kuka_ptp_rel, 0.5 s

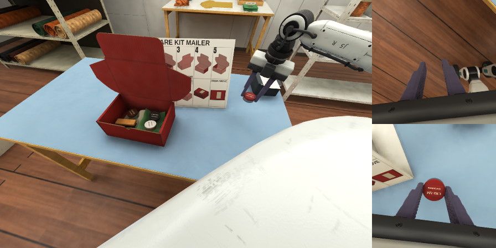R joints 112 94 -108 104 -91 88 -108, 378 -511 114, 12 2 -99, -87 -47 -11, 48. L joints 109 72 -100 97 97 -97 27, 439 420 167, 0 0 -100, 3 -100 0, 35. Torso joints 328. Base. Head -32 52. Camera 134 -40 491, 53 -33 -78, -52 -85 0

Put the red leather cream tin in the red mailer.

R: PTP_REL {A1 -1.88, A2 -2.22, A3 3.71, A4 18.04, A5 -0.67, A6 2.91, A7 16.89}
R: GRIP(38.7)
